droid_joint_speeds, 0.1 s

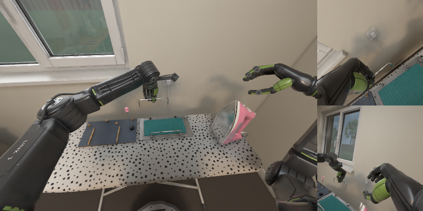R joints 28 38 41 108 91 -94 1, 426 -373 1202, 36 67 -65, 79 15 60, 36, tips 15 22 124, 21 72 125, 4 73 125, -12 73 122, -27 75 109. L joints 83 8 -76 74 52 -84 59, 585 -32 1027, -9 3 -100, -99 8 9, 0, tips 15 -41 123, 21 -51 125, 4 -51 124, -12 -49 121, -27 -48 109. Torso joints 458. Base. Head -6 43. Camera 106 -11 1432, 73 -7 -68, -10 -100 0

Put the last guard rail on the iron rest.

[0.00, 0.00, 0.00, 0.00, 0.00, 0.00, 0.00, 0.62, 0.000, 0.000, 0.000, 0.000, 0.000, 0.000, 0.000, 0.000, 0.000, 0.000, 0.000, 0.000, 0.000, 0.000, 0.000, -0.30, -0.29, -0.16, -0.34, -0.29, 0.30, 0.11, 1.00, 0.000, 0.000, 0.000, 0.000, 0.000, 0.000, 0.000, 0.000, 0.000, 0.000, 0.000, 0.000, 0.000, 0.000, 0.000, 0.000, 0.000, 0.000, 0.00, 0.00, 0.00]
